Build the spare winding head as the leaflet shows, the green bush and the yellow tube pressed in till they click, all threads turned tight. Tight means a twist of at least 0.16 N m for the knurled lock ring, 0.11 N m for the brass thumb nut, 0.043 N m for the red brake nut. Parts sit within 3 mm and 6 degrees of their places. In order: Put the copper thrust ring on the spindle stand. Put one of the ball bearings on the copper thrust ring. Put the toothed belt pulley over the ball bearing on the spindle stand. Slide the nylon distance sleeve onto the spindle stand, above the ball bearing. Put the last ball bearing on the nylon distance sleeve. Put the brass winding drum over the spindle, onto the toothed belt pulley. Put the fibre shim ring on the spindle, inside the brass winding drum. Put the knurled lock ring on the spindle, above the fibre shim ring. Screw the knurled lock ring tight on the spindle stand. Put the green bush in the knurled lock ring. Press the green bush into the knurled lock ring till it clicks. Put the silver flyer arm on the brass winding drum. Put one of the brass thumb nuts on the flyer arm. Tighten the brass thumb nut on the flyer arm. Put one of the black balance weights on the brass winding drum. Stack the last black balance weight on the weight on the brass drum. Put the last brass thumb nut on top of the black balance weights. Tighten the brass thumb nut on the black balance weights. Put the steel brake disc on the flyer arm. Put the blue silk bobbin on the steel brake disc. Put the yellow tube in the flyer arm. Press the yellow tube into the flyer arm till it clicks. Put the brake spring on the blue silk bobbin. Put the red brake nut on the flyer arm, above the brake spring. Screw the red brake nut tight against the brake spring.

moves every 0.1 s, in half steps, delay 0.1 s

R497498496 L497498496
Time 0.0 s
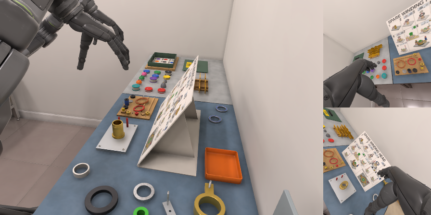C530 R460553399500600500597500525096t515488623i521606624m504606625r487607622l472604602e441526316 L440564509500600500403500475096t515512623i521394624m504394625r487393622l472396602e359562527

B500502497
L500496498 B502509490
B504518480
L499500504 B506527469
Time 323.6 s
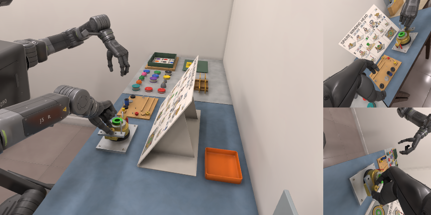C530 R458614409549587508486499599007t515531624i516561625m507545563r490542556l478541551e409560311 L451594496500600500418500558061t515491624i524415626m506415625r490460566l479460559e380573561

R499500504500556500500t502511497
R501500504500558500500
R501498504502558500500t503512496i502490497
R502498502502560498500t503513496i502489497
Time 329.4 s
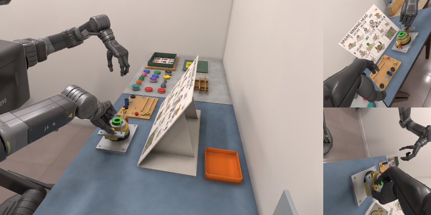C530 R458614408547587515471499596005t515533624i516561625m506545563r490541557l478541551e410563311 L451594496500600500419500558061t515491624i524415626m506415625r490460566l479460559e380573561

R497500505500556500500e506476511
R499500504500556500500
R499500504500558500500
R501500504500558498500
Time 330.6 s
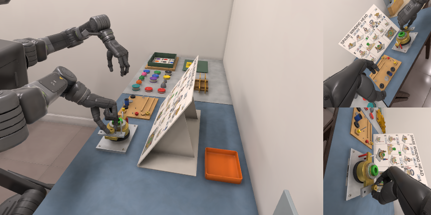C530 R459614409531587462580498560005t515532624i516561625m506545563r490542556l478541551e426556333 L451594496500600500419500558061t515491624i524415626m506415625r490460566l479460559e379573561

R502500502498546500500t503511497i501491497r499501500
R502500500500530500500t501505499i500496499r500501500
R500500498500514500500t501500500i500501500r500499500
Rt500499500i500502500r500499500
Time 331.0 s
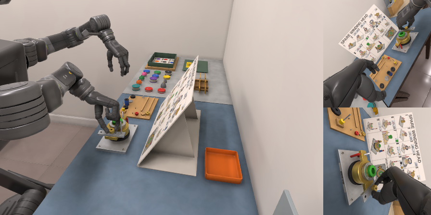C530 R459614409520587455593498537007t514531624i516561625m506545563r490543556l478541551e431557343 L451594496500600500418500558061t515491624i524415626m506415625r490460566l479460559e379573561

Rt500499500i500502500
R500498498t500498500i500502500
Ri500502500e500494502
Rt501498500
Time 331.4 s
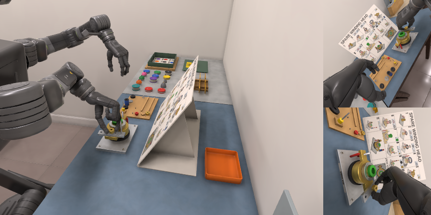C530 R459614409519587454593499536010t514529624i516564625m506545563r490542556l478541551e431557344 L451594496500600500419500558061t515491624i524415626m506415625r490460566l479460559e380573561

Rm500500501
Ri500501500m500499505r500498503l500499501
Rt500499500i499502500m500499506r500499506l501498505
Rm500500506r500499505l500499504
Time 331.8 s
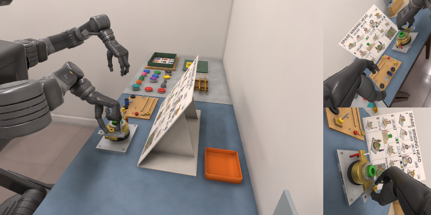C530 R459614409519587454593498536012t515528624i516565625m506544566r490541558l478541551e431556344 L451594496500600500418500558061t515491624i524415626m506415625r490460566l479460559e380573561

R497498496500490500500t500499500m500500504l501499506
R495498497500474500500m500501504r500500502
R493498497500458500500m500500502r500500502l501499504
R495498495500446500500m500500502r500500502l500500502e471502434
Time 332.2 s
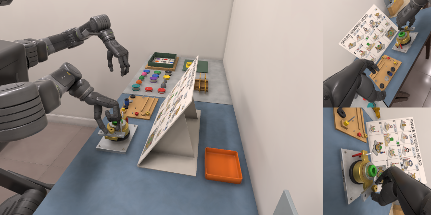C530 R459614409524587457588499547014t515527624i515567625m507544571r490540563l479539558e430556342 L451594496500600500418500558061t515491624i524415626m506415625r490460566l479460559e380573561

R495498493500442500500m500500502r500500502
R495498493502440500500r500500502
R495498495502440500500e456508429
R495498495502440500500m500500501
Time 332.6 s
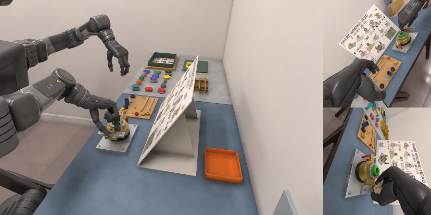C530 R459614409540587470562499578014t515527624i515567625m507544573r490540565l479539560e423558328 L451594496500600500419500558061t515491624i524415626m506415625r490460566l479460559e380573561

R495498495500440500500
R497500492500438500500
R497500492500440500500
R499498492502440500500
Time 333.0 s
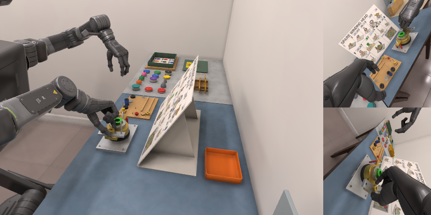C530 R458614409549587489523499597013t515527624i515567625m507544574r490540566l479539560e414559316 L451594496500600500418500558061t515491624i524415626m506415625r490460566l479460559e380573561

R499498492502442500500
R501496494500444500500
R499498494500442500500e499536492
R499498496500440500500i500502500
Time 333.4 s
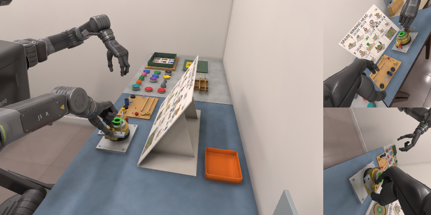C530 R458614408549587509484499599013t515527624i515567625m507544574r490540566l479539560e409558311 L451594496500600500418500558061t515491624i524415626m506415625r490460566l479460559e380573561

R499500494500444500500i500501500
R497496496502454500500t500505499i500496499m500500499l500500499
R498496498502470500500t500502500i500499500m499500500l501500500
R498498498500486500500i500498501
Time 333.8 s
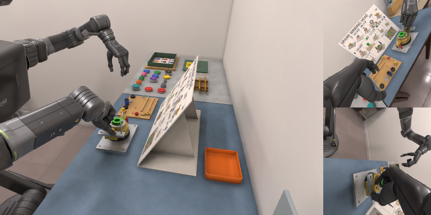C530 R458614408542587526450498587011t515529624i515566624m507544574r490540566l479539559e411567311 L451594496500600500419500558061t515491624i524415626m506415625r490460566l479460559e380573561

Rt500503500i500498500
Rt500500501i500499500
Rt500502499i500497499
Rt501507498i501493498m500500498r500500498l500500498
R498498500t501512497i501488497m501500497r500500497l500500497
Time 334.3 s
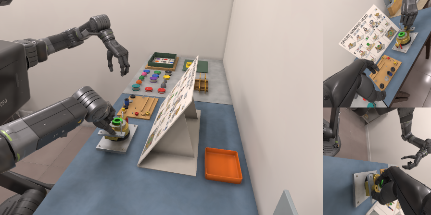C530 R458614408541587527447498585008t515531624i516564625m506543574r490540566l479539559e411568312 L451594496500600500419500558061t515491624i524415626m506415625r490460566l479460559e380573561

Rt501512497i501489497m501500497r500500497
R496496501m500500497r500500497l500500497
R496496501500506500500t501512496i502490497m500500497r500500497
R498498502500518500500m500500497r500500497l501501498
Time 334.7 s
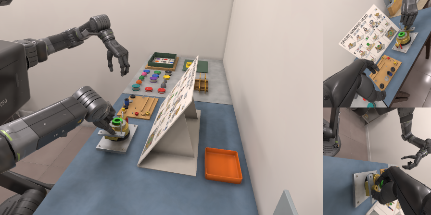C530 R458614408541587527448498585005t515532624i516561624m506543570r490540562l479539556e412568312 L451594496500600500419500558061t515491624i524415626m506415625r490460566l479460559e380573561

R496498503500532498500m500500497r500500497l501501498
R496498503500542498500m500500497l500501498e489462496
R496496503500550500500m500500497r500501498l500500498
R497496505500554500500
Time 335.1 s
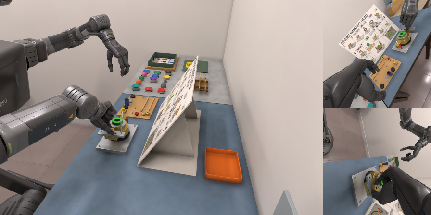C530 R458614408547587516469499595005t515533624i516561624m507544566r490540559l479540553e410564311 L451594496500600500419500558061t515491624i524415626m506415625r490460566l479460559e380573561

R497498505502554500500m500501498r499501498l500501499
R497498505502552500500
R497498505500554500500
R499496504500554500500m500501499r500502499l500501499
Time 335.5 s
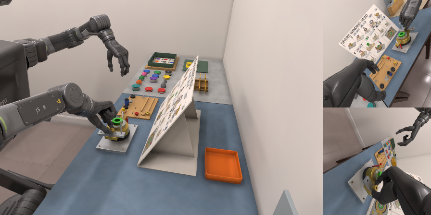C530 R458614409550587498506499600005t515532624i516561624m507545563r490541557l478541552e410557312 L451594496500600500419500558061t515491624i524415626m506415625r490460566l479460559e380573561

R501496504500554500500
R501496504500554500500
R501496504500554498500
R501496504500548498500
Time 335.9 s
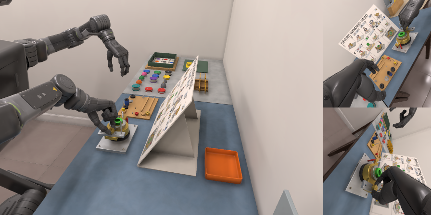C530 R458614409545587480543499590006t515532624i516561624m507545563r490543556l478542551e416558318 L451594496500600500419500558061t515491624i524415626m506415625r490460566l479460559e380573561

R500496502500540500500t502509498i501493498
R500496500500524500500t500503499i500498499
R500498498500510500500t500499500i500501500
R500498498500504500500i500502500
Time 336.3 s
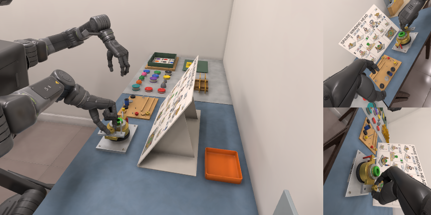C530 R458614409540587470562498578007t515531624i516561624m507545563r490543556l478542551e422557326 L451594496500600500419500558061t515491624i524415626m506415625r490460566l479460559e380573561

Rt500499500i500502500
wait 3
Ri500499500
hold
hold
R498484498e496482503
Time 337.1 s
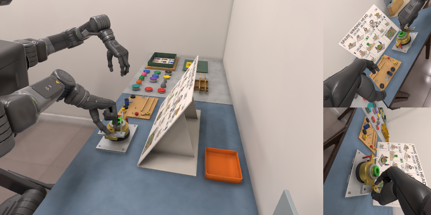C530 R458614409539587470563498578010t515529624i516563624m507545563r490543556l478542551e422557326 L451594496500600500418500558061t515491624i524415626m506415625r490460566l479460559e380573561

R498468498
R500450498502498502500
R503440495505494507500t501502500i499502501m500498512r500497510l501497509
R511430492511488516500t501501500i499503501
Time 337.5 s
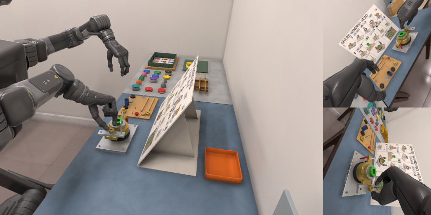C530 R458608409539587470563498578010t515529624i516563624m507545563r490543556l478542551e421553326 L451594496500600500419500558061t515491624i524415626m506415625r490460566l479460559e380573561

R519428490517480523500t501506499i500497499m499499507r500499506l500499506
R525442491520476531500t500501500i500498500m499501502r500500502l500500502
R525466491520476533500t500503499i500497499
R525488493520476533500t499498501i499502501r500500501
